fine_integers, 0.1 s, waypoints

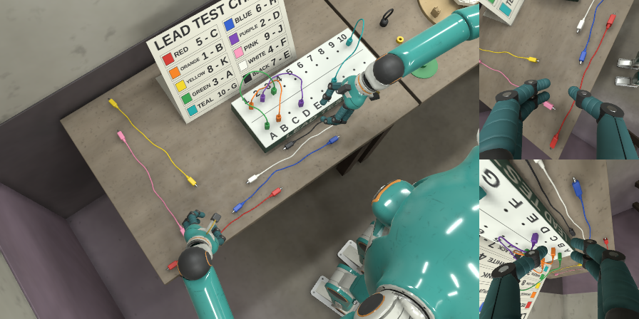R 434 -165 139, 34 36 -87, -72 69 0, 35, tips 0 -27 145, 12 26 147, -12 26 147. L 489 290 115, 31 -43 -85, -95 -14 -27, 28, tips 0 23 145, 12 -21 146, -12 -22 147. Base. Camera 267 413 1351, 21 -24 -95, -77 -63 0
43430,-16544,13927,-10391,24360,2802,3529,0,-2682,14547,1152,2557,14666,-1151,2556,14651,48910,29028,11513,21396,-19788,8239,2760,0,2290,14522,1151,-2141,14612,-1151,-2218,14663,0,0,0

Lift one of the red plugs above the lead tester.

43492,-16466,13966,-10413,24374,2834,3541,0,-2538,14539,1151,2454,14651,-1151,2548,14646,49515,33484,10798,21001,-21967,5646,2725,0,2206,14504,1152,-2105,14610,-1151,-2209,14668,-38,54,0
